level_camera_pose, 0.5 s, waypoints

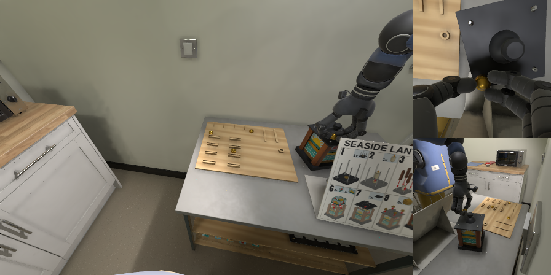R 485 424 460, 0 100 0, 99 0 -12, 14, tips 0 -20 159, 15 18 161, -15 14 160. Base. Camera 611, 0 68 74, 100 1 0
R621606365500600500599500488014t500500500i500500500m500500500 B500500500

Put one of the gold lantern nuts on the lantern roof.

R621607365500600499599500488000t500503499i500495498m500498499
